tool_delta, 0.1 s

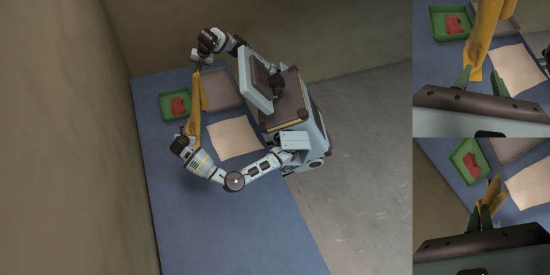R -83 946 1050, -30 95 0, 95 30 -7, 5. L -134 1181 808, 17 65 74, 98 -1 -21, 44. Base. Camera 2179, -3 83 55, 100 4 0

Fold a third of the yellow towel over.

R499500498501500500495 L501499500500500499500 B500500500
